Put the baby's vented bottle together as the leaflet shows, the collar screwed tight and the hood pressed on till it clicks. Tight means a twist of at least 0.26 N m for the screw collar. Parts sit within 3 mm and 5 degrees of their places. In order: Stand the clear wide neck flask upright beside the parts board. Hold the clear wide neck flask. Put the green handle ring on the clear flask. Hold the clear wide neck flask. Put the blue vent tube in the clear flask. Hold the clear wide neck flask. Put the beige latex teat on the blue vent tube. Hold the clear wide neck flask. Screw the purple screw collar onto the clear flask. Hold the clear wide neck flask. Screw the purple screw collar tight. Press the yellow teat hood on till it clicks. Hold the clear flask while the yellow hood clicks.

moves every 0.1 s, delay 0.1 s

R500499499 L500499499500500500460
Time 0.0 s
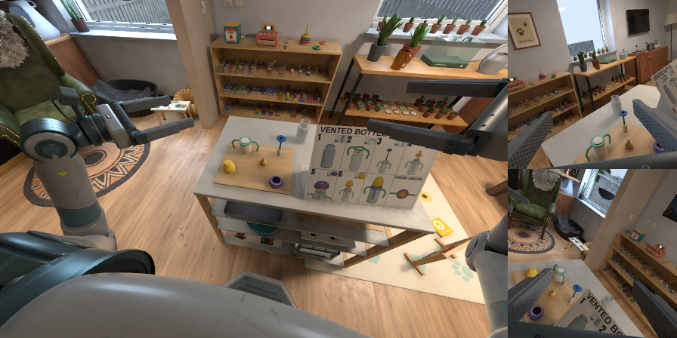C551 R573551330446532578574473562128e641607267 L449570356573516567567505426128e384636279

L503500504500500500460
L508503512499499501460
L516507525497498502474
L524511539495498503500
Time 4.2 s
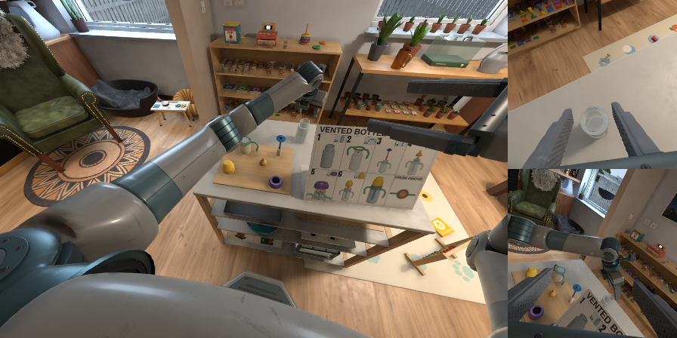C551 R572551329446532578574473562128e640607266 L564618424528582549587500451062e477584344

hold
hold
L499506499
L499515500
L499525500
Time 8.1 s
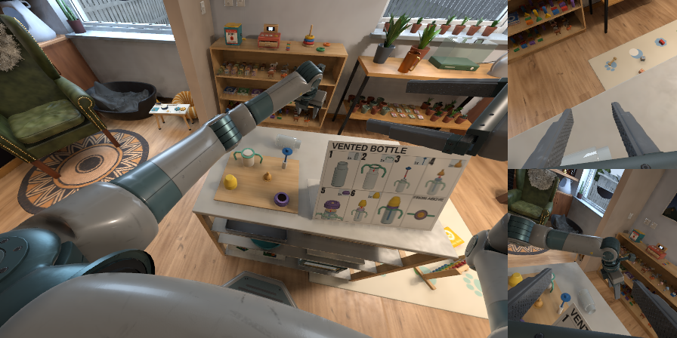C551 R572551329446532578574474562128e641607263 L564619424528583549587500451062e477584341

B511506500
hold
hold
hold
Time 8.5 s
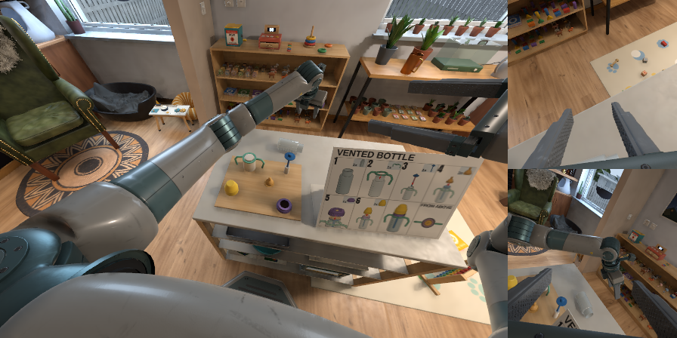C551 R572551329446532578574473562128e640606266 L564618424528582549587500451062e476584344

hold
hold
hold
hold
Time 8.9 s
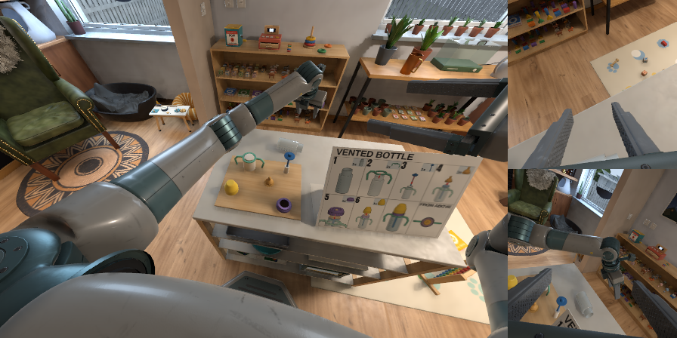C551 R572551330446532578574474562128e640607266 L564618424528582549587500451062e477584344

hold
hold
hold
L497500498500502502512
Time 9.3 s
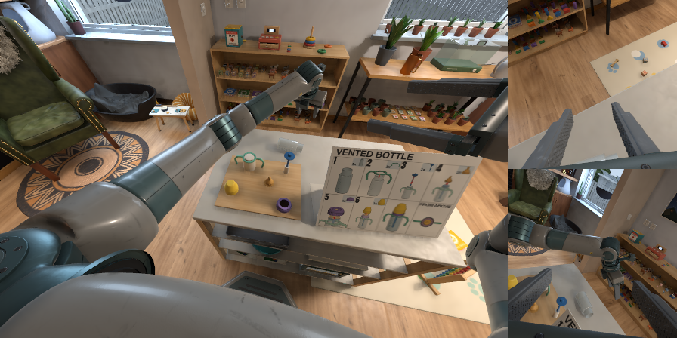C551 R572551329446532578574473562128e640607267 L564618424528582549587500451062e476584345

L496501495501505505500
L494503492502509510500
L492506489502512514500
L491507488502514516500
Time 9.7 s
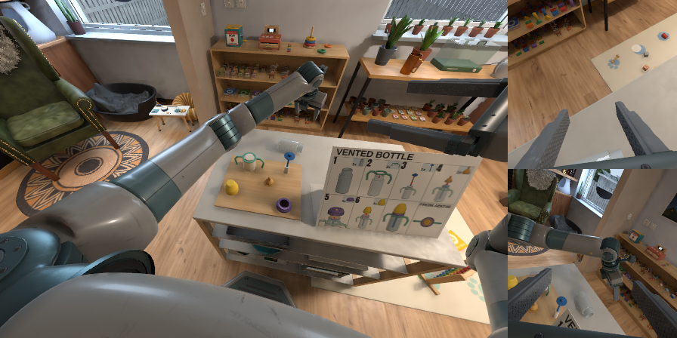C551 R572551329446532578574473562128e640607266 L563619422524584549582509444074e476583345

L490508487502516517500
L489508487501516517500
L489508487501517518500
L489508487500517518500
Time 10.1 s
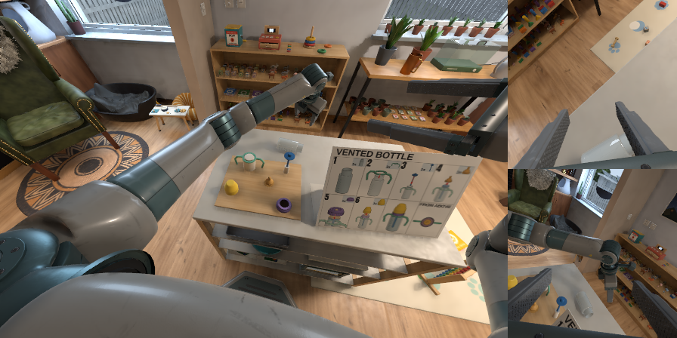C551 R572551329446532578574473562128e640607266 L560622419516587547568524431074e476581345

L490508487500517518500
L490508487499517517500
L490508486499517517500
L489508487499517517500
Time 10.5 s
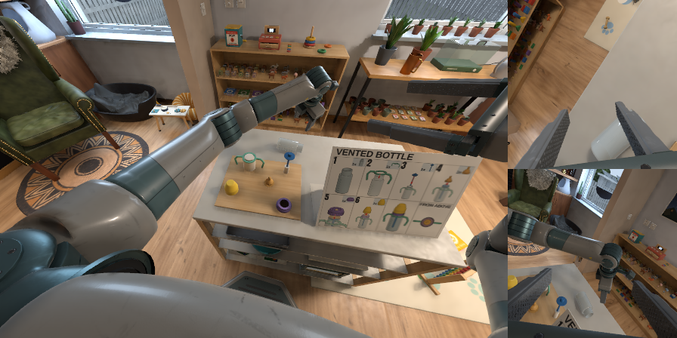C551 R572551329446532578574473562128e640607266 L557625415509589544550534421074e477580346

L490507486498517517500
L490507487497517516500
L490507487497517516500
L489508487496518516500
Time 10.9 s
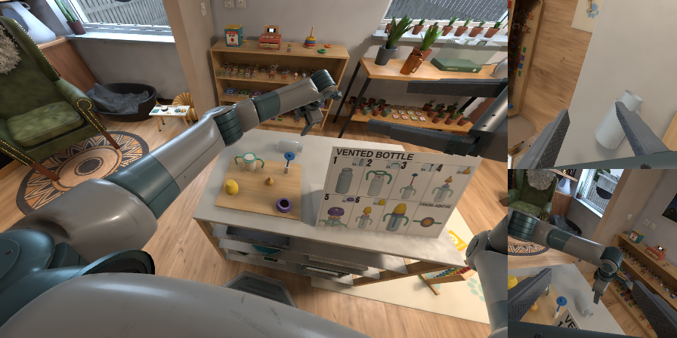C551 R572551329446532578574473562128e640607267 L554628411499591541524540412074e478577346

L489508486496518516500
L489507486496518516500
L490507486495517516500
L489507487495517516500
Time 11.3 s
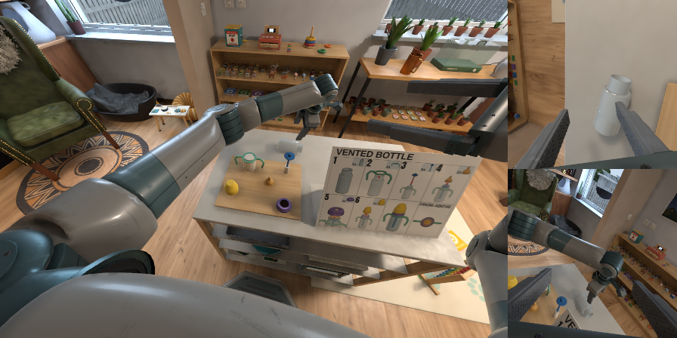C551 R572551329446532578574473562128e640607266 L551631407492592539502539408074e479576346

L490507487494517515500
L490511487494517515500
L491514487494516514500
L492520490495512510500
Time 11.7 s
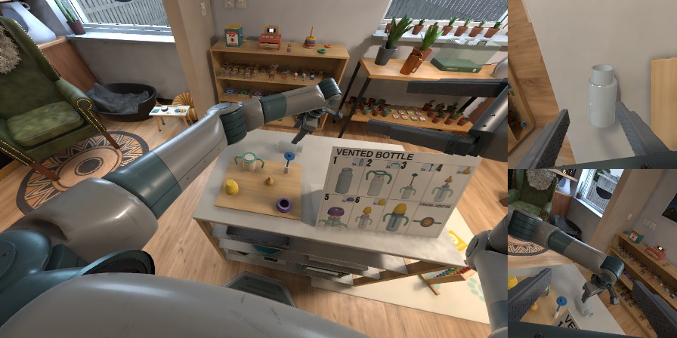C551 R572551329446532578574473562128e640607267 L549634403483592535478531408074e482575345

L494522494497508507500e508512494
L496517497
L498509498
hold
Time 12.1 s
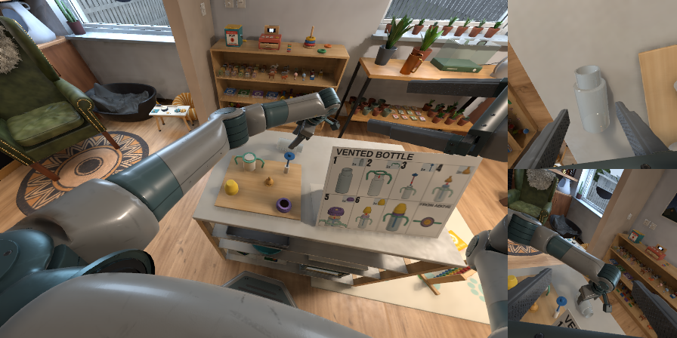C551 R572551329446532578574473562128e640606267 L547640401479592534467526409074e483578344

hold
hold
L497507502499500499500
L494516506
L492526509
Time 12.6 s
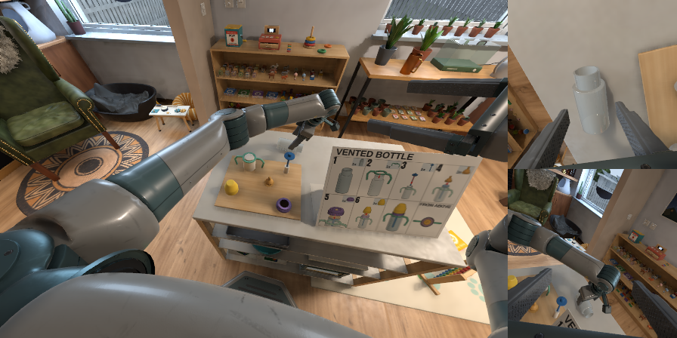C551 R572551329446532578574473562128e640606267 L547641402479592534467526409074e483578344

L491530511
L492527510
L494521508
L496513504
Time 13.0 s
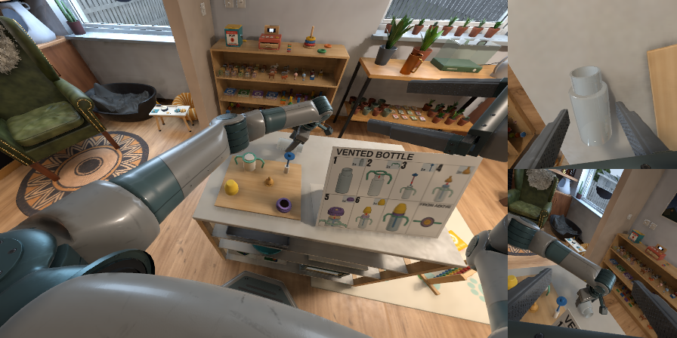C551 R572551329446532578574473562128e640606267 L545651405479592533467525409074e484583342

hold
hold
hold
hold
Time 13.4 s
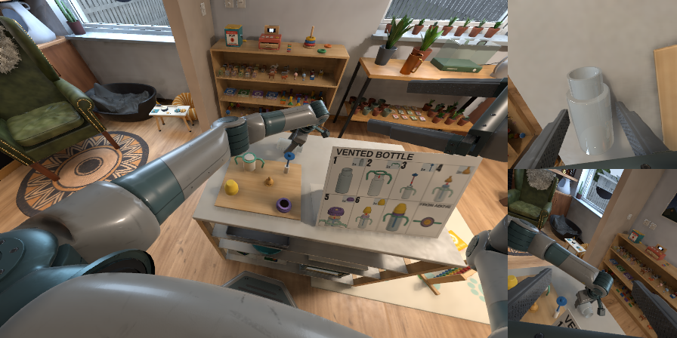C551 R572551329446532578574473562128e640606267 L544654406479592533467525409074e484583342

L499499499500500500460
L499499499500500500460
L499499499500500500460
L499499499500500499490
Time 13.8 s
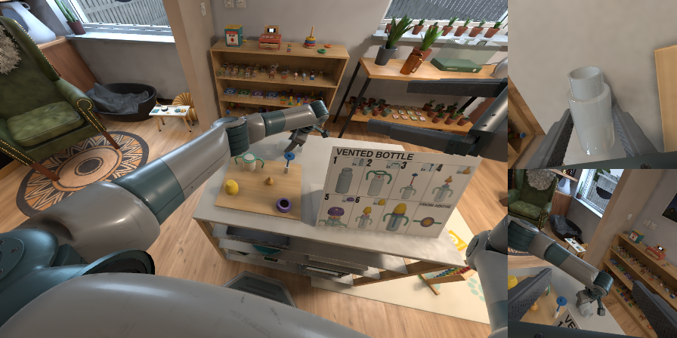C551 R572551329446532578574473562128e640607267 L544654406479592533467525409058e484583342

L499499499500500499490
L498499499500500500490
L498493499
L498483499
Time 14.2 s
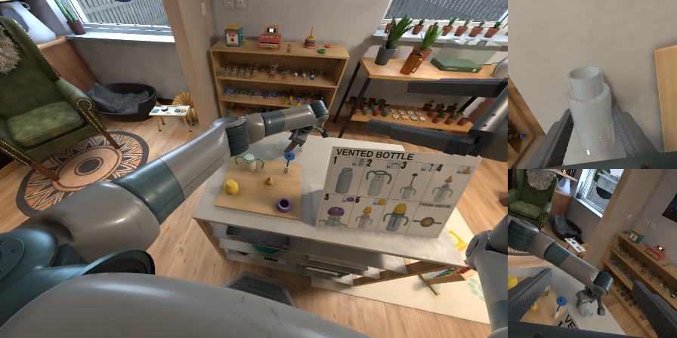C551 R572551329446532578574473562128e640607267 L544654406480592533467525409058e484584342

L498469500501500498500
L495457500501499496500
L489457499501498491500
L482467500502497485500e449502515
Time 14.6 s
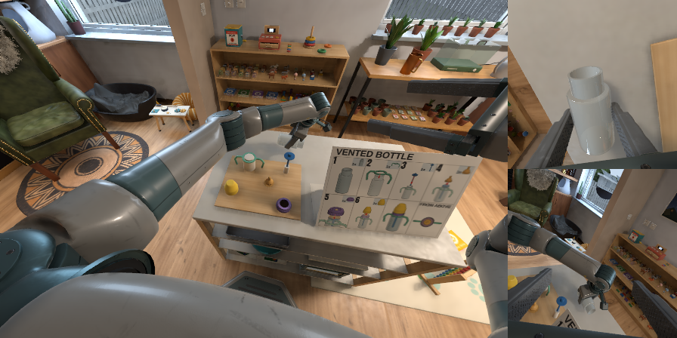C551 R572551329446532578574473562128e640607267 L544644406482592534468527409058e481580344

L475480500503496480500
L472489500503495477500
L471492500502495476500
L471493500501495475500
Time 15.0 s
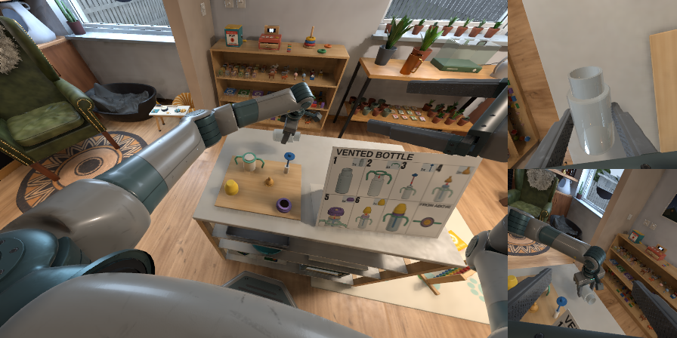C551 R572551329446532578574473562128e640607266 L537638406500593537479536409058e462583349

L471493500501495475500
L471492500500496474500
L471492500500496474500
L470492500499496475500
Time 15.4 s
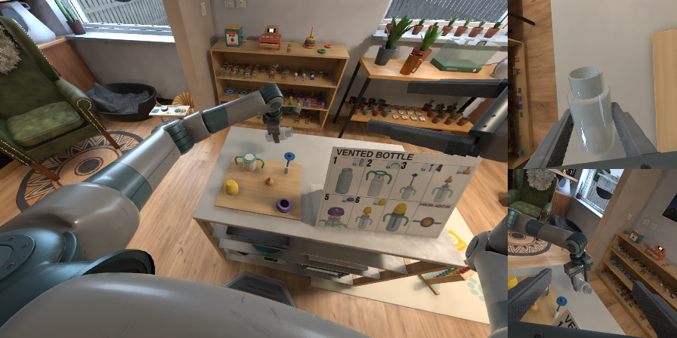C551 R573551329446532578574473562128e640607266 L528636407524589538495540409058e438590347

L470492499498496475500
L471492499497497475500
L471492499496497474500
L471491499496498474500
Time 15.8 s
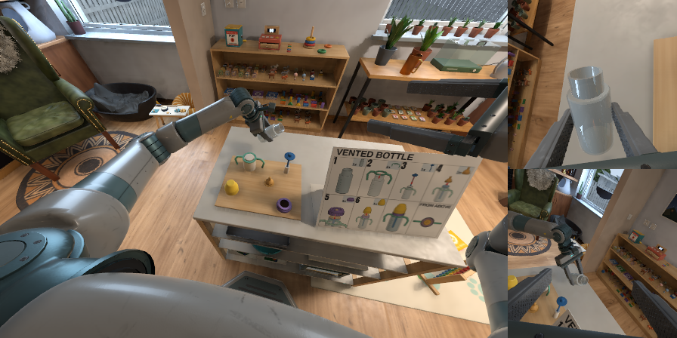C551 R573551329446532578574473562128e640607266 L518633407549579537511537408058e414599339

L470490499496498474500
L470490499495498475500
L470490499494499475500
L470490499493499475500
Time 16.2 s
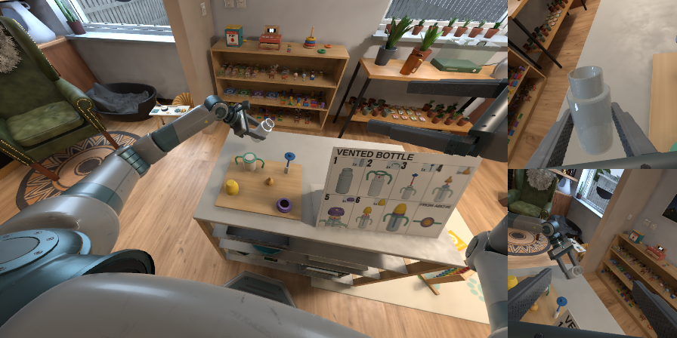C551 R573551329446532578574473562128e641607266 L510631406566567535521528406058e402604332

L470489499493500475500
L470489498493500475500
L469491499493501476500
L470494498492501477500
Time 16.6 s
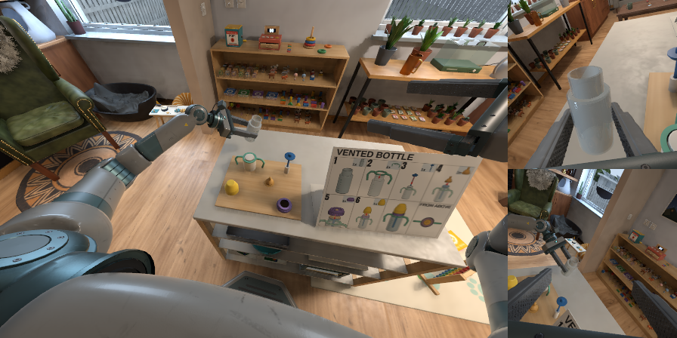C551 R573551330446532578574473562128e641607266 L500628406584547529527512404058e390609321

L474505499493501480500
L482521499495501485500
L489533499
L495535499
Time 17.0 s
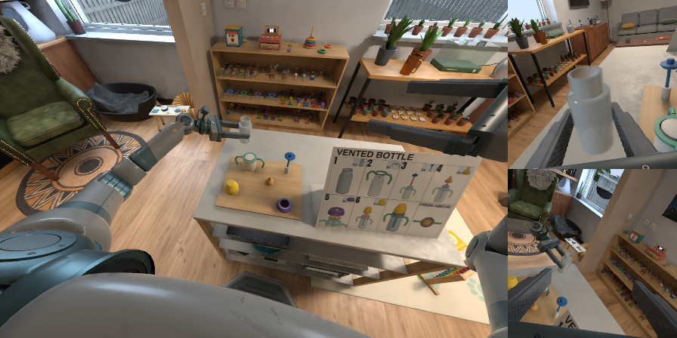C551 R573551330446532578574473562128e641607266 L493633406591532526527501404058e390617314

L498528499
L500517499
hold
hold
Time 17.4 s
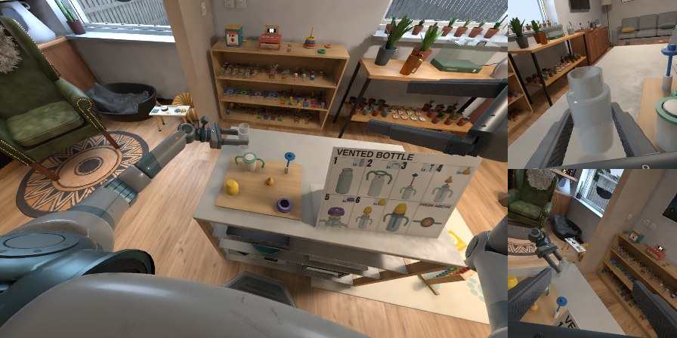C551 R573551330446532578574473562128e641607266 L492640406592531526527500404058e392620312

hold
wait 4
L501499499
hold
hold
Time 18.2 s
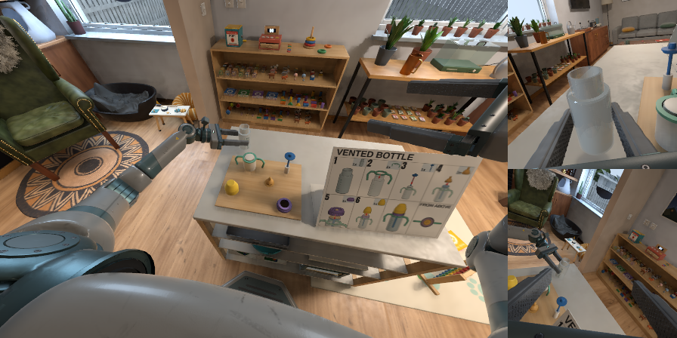C551 R573551330446532578574473562128e641607266 L492640406591531526527500404058e392621312

hold
L501502499500500499500
L501506498
L501509498
L500510499500500499500
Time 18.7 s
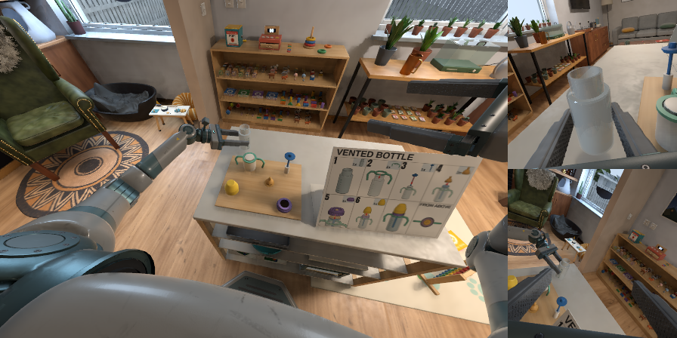C551 R573551330446532578574473562128e641607266 L493642406592531526527500404058e393622312

L500509499
L500509499
L500506499
hold
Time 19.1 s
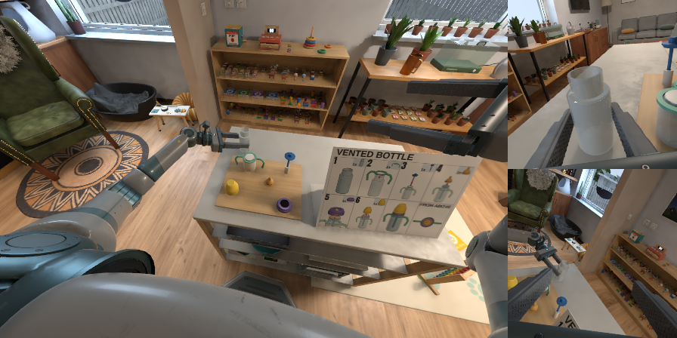C551 R573551330446532578574473562128e641607266 L493645406592530525527500404058e394623311

hold
hold
hold
L500499499500500500521
hold
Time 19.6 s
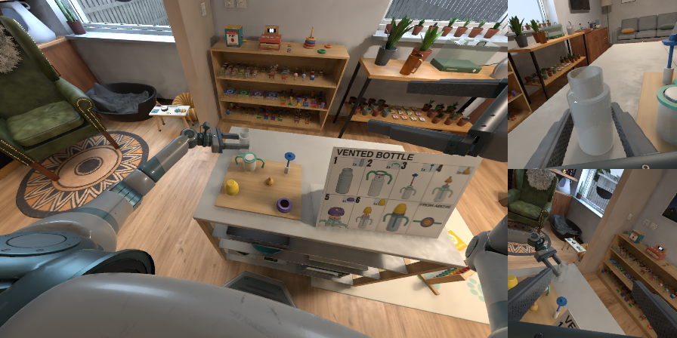C551 R573551330446532578574473562128e641607266 L493646406592530525527500404058e395623311

hold
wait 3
L495497498
L488495496
L480488494
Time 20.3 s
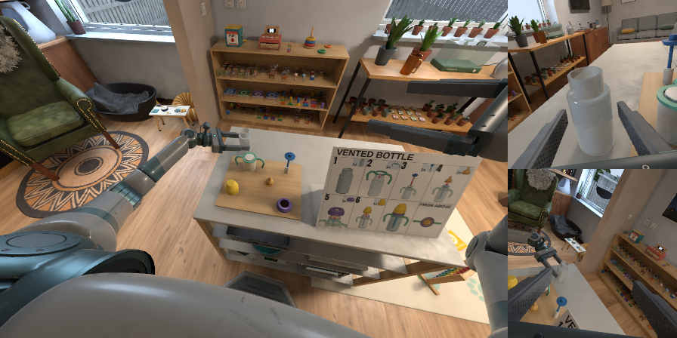C551 R573551330446532578574473562128e641607266 L493646406592530525527500404079e395623311

L474479492
L473474491
L477474492
L484479494
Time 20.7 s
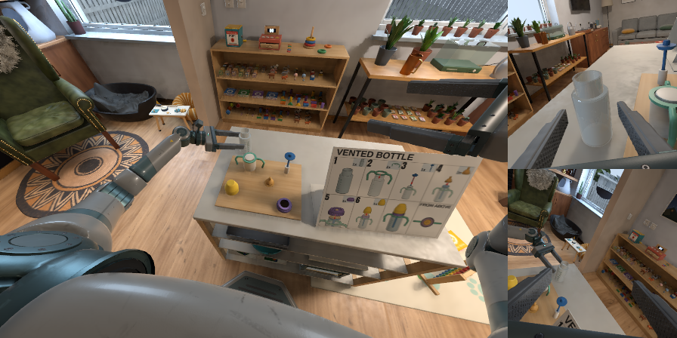C551 R573551330446532578574473562128e641607266 L485641404592530526527500404079e388621309

L491487496
hold
hold
hold
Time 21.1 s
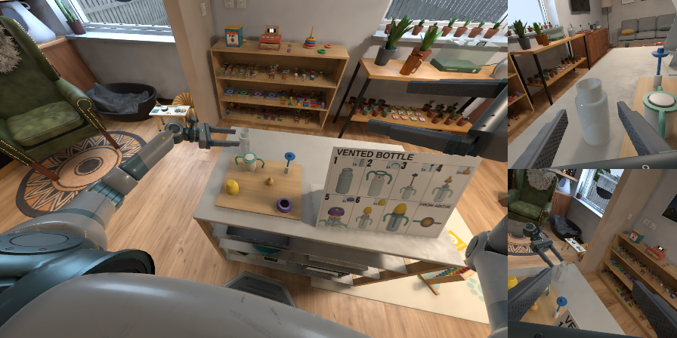C551 R573551330446532578574473562128e641607266 L481636403592530526527500404079e384618308

hold
B500503500
B498511500
L499499500 B496522500
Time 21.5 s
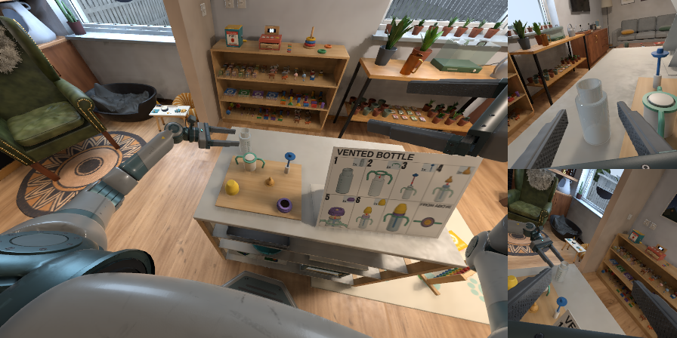C551 R572551330446532578574474562128e640607267 L481636403592530525527500404079e384618308

B495533500
B494543500
B492551500
B491557500
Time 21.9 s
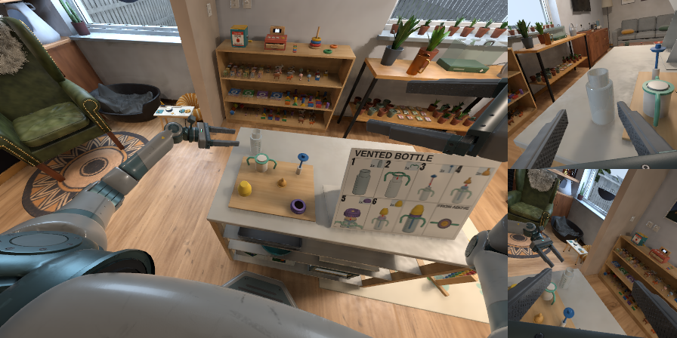C551 R572551330446532578574473562128e643607267 L481636403592530526527500404079e386618307

B491562500
B490564500
B490563501
B490560501
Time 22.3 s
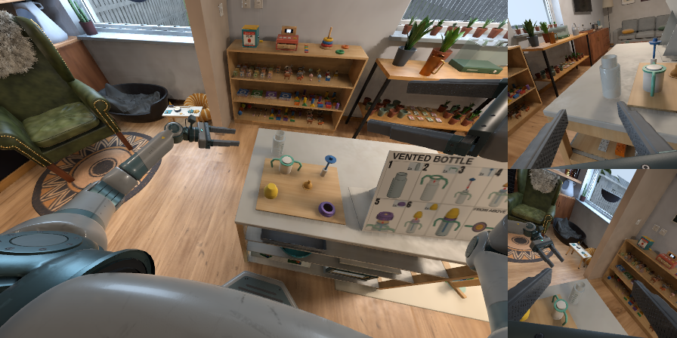C551 R573551330446532578574473562128e644607266 L481636403592530525527500404079e388618307

B491556500
B492549500
B494541500
B495531500
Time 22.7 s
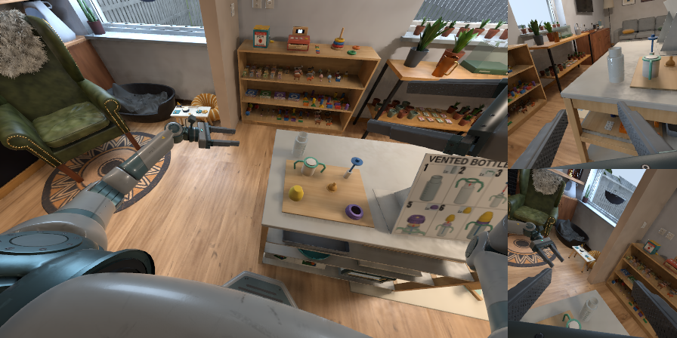C551 R573551330446532578574473562128e644607266 L482636403592530525527500404079e387618308

B497520500
B499508500
hold
hold
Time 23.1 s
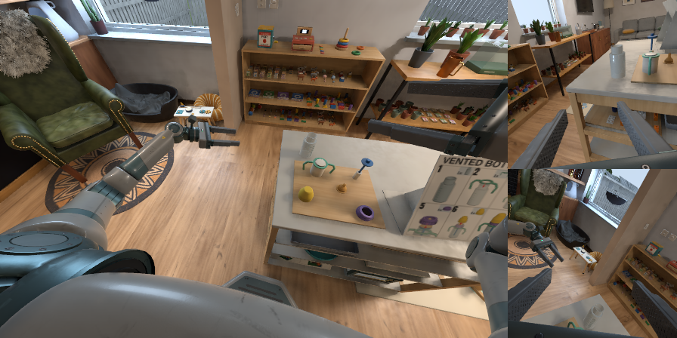C551 R573551330447532578574473562128e641607266 L482636403592530525527500404079e385618308

hold
hold
hold
hold
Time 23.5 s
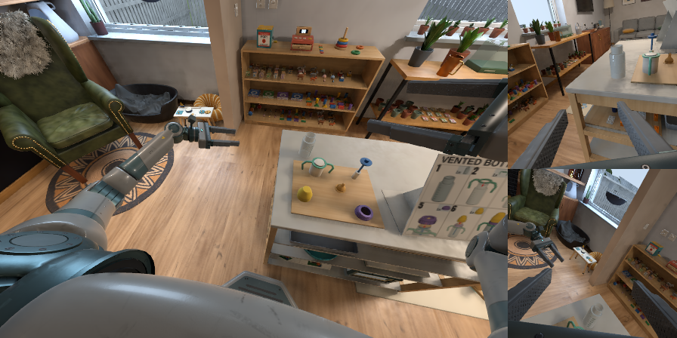C551 R573551330446532578574473562128e641607266 L481636403592530525527500404079e384618308

hold
R501507505498500499460 L510498497500500500508
R501517513496501499460 L521497495500499500500
R502531524492502498468 L537497491500498501500
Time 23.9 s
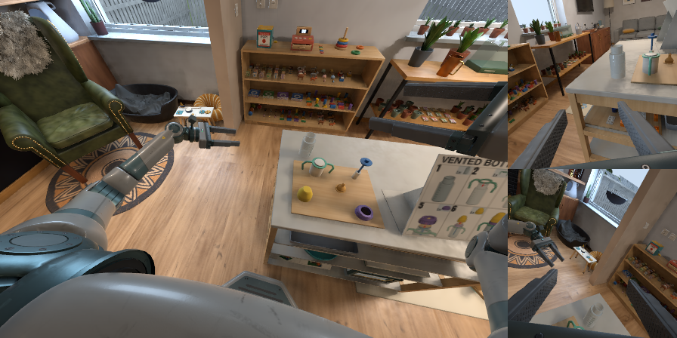C551 R573553331447534578574474562088e640608267 L484636402592530526527499404087e385618308

R503542533489503497500 L550496489500497501500
R503550538486503496500 L560495487500497501500
R502556540485504495500 L564494486500496501500
R501559539484504495500e484513509 L565494485500496501500
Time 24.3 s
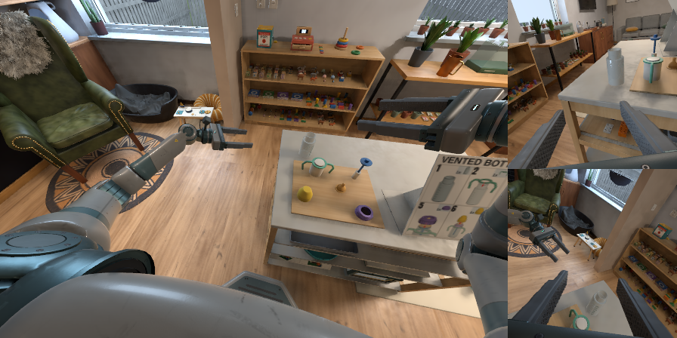C551 R573566341450544574575479563078e638611267 L498635399591531528530500405087e388619310

R500561537484504495500e483512510 L566493485500497501500
R499563532483505494500e483512510 L566493484500497501500
R497565528483505494500e484510510 L566493485500497501500
R495567524482505494500e484510511 L566494484500496501500
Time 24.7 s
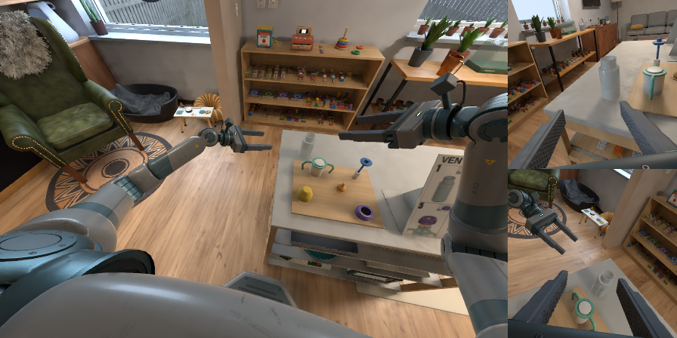C551 R573586353456560567576486563078e633614270 L519634395589533531533500406087e396620316

R495568521481505494500e483509512 L566495485500496501500
R496567521480505493500e482506515 L563501488
R498566523480505493500e481504517 L559508492500497501500
R499565522482505494500e481504516 L545515497
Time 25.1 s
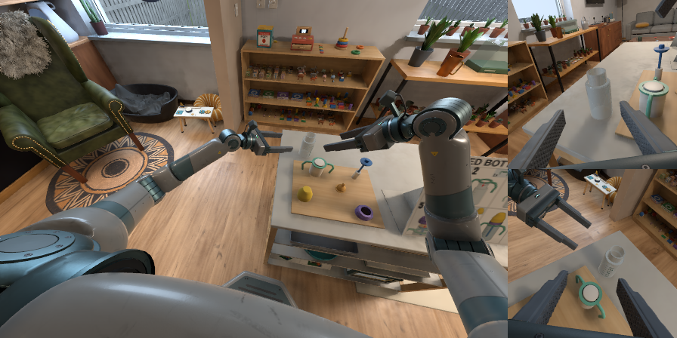C551 R571607361463575554579494561078e627617273 L540633391588534535537500407087e410625320

R499563520484504495500e482506513 L531518500
R500553513489503496500e487509505 L516514501
R499540507
R500524502
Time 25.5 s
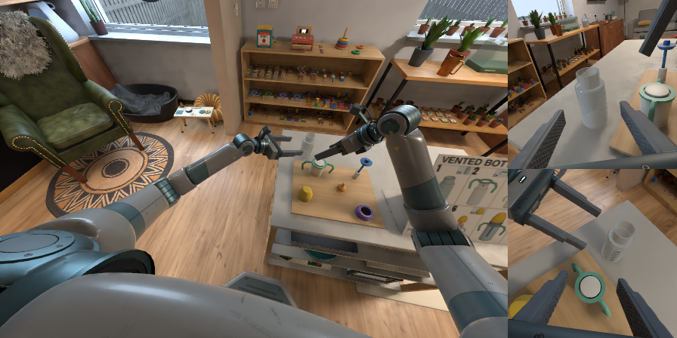C551 R571627367469585542581500558078e622619277 L550639391587534536538500408087e422629320

hold
hold
hold
hold
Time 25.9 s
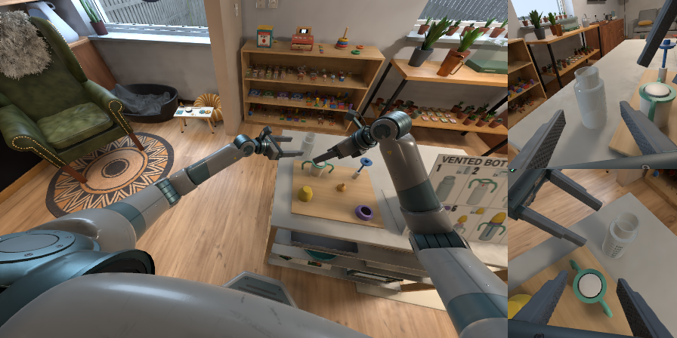C551 R571631368470586541581500558078e621621276 L551639391587534536538500408087e423629320

R499499499
hold
hold
R499498498
R498498498
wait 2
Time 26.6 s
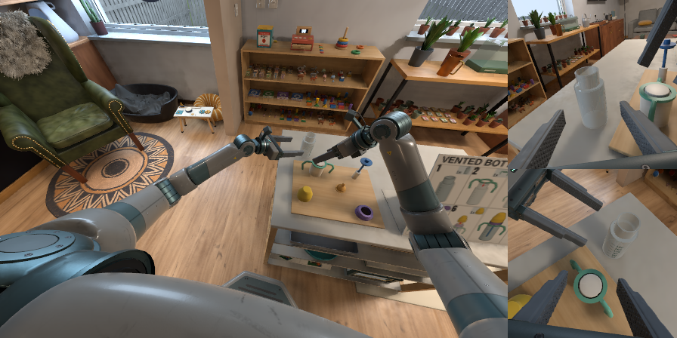C551 R571631367470586541581500558078e621621276 L551639391587534536538500408087e423629320

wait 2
R500505500 L507502503
R499513500 L515505506
R499522500 L526510510
R500526500 L534513513
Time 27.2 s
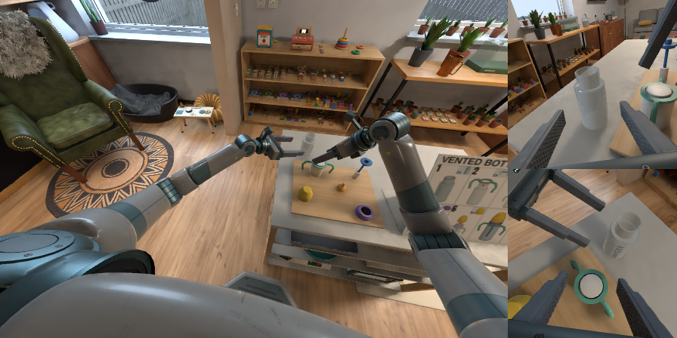C551 R571633368470586541581500558078e621621275 L553640392587534536538500408087e425629320

R500524500 L536513514
R500519499 L534512514
R500511499 L528510510
L521506508
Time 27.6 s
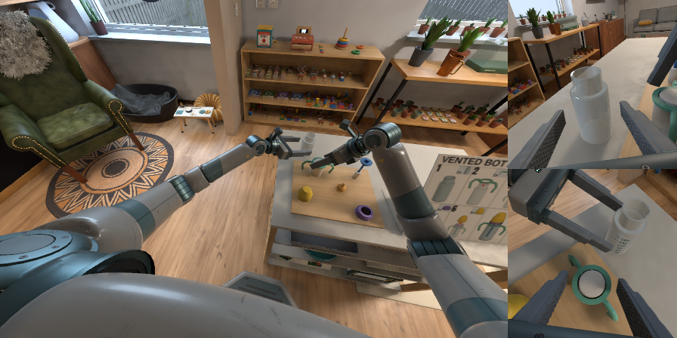C551 R571641368470586541581500558078e620625272 L564645397587534536538500407087e438628324

L512504504
R499500499
hold
L500499500
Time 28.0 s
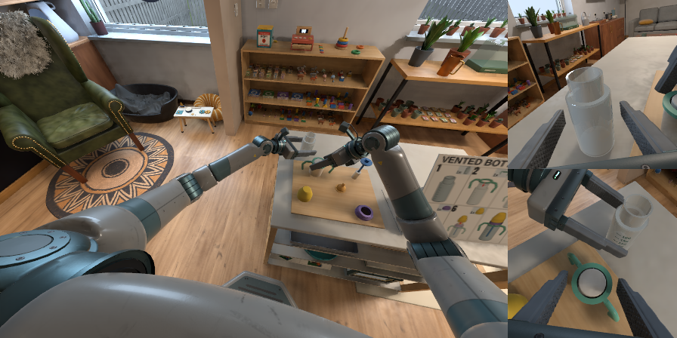C551 R571642368470586541581500558078e620625271 L569646399587534536538500408087e442628324

hold
hold
R499499499500500500478 L499498499500500500460
L499498499500500500460
L499498499500500500460
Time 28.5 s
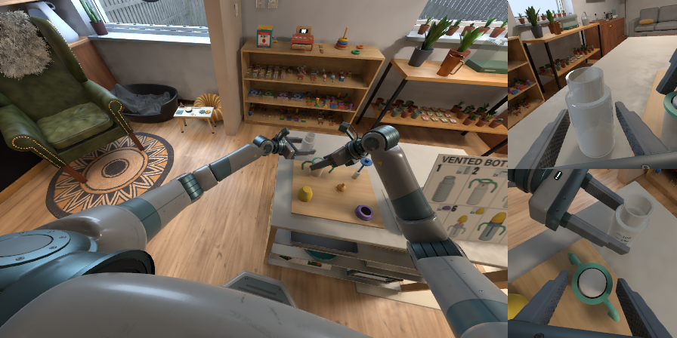C551 R571642368470586541581500558061e620625271 L569646399587534536538500408059e442628324

L499498499500500500490
R499497499 L500499499500500500490
R499488499500500500495 L500499499500500500490
R499477499e498492511
R500465500
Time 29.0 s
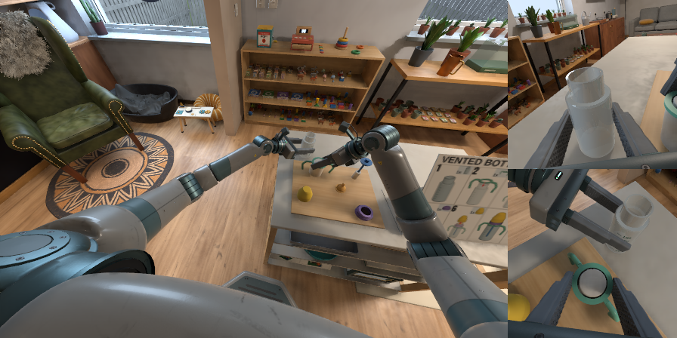C551 R571641368470586541581500558061e620625272 L569646399587535536538500408059e442628324

R499456500
R500450500
R499448502500498500500e513464524
R497447507500494500500e514456528
